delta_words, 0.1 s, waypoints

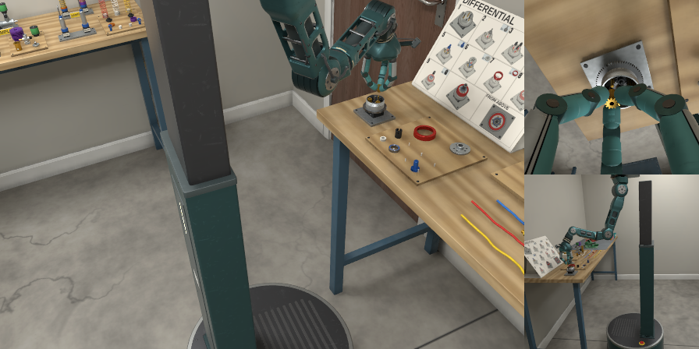R 288 743 1309, 0 100 0, -43 0 -90, 7, tips 0 -12 152, 10 6 152, -10 6 152. Base. Camera 830, -4 63 78, 100 6 0

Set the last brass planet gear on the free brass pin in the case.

R right 1 down 11 away 1 close 7t500505498i493496496m505497497 B500500500
